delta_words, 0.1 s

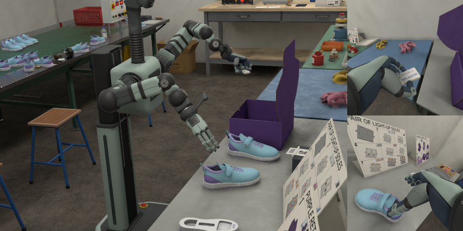R 97 674 1564, 51 86 3, 13 -4 -99, 81, tips 13 -10 103, 18 89 104, 3 90 105, -11 90 102. L 312 631 2301, 26 81 -53, -90 0 -43, 18, tips 13 -16 90, 14 -58 91, 5 -37 56, -8 -35 50. Base. Camera 843, -2 34 94, 100 6 0

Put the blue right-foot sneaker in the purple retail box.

R right 1 down 36 near 3 tipaway 0t500500500 L right 0 close 2t500500499i500502499m500500500r500500500 B500500500
